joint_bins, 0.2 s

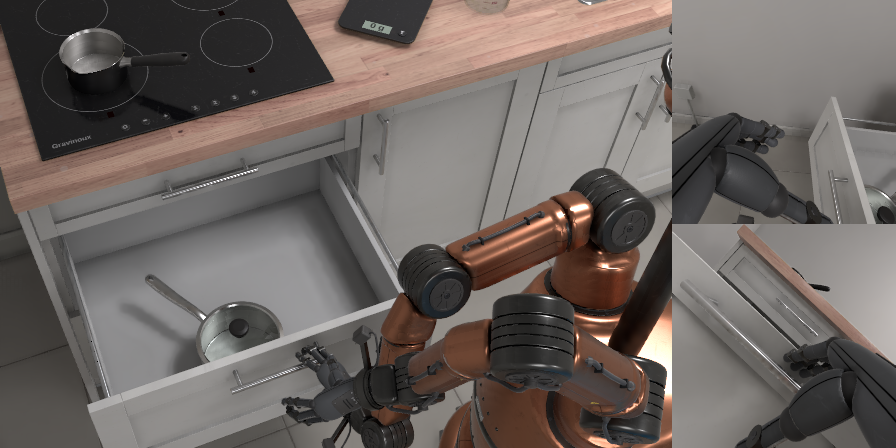R joints -26 99 6 76 73 -93 -12, 501 10 213, 48 -38 -79, 47 -65 60, 81, tips 13 -10 103, 18 89 104, 3 90 105, -11 90 102. L joints -5 28 -7 138 11 -36 55, 487 136 438, 50 -63 -59, -60 -75 28, 81, tips 13 10 103, 18 -89 104, 3 -89 105, -11 -90 102. Torso joints 72. Camera 395 831 1765, 5 -61 -79, -99 -12 3

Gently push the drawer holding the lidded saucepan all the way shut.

130 139 124 114 125 132 122 255 128 128 128 128 128 128 128 128 128 128 128 128 128 128 128 128 128 128 128 255 128 128 128 128 128 128 128 128 128 128 128 128 128
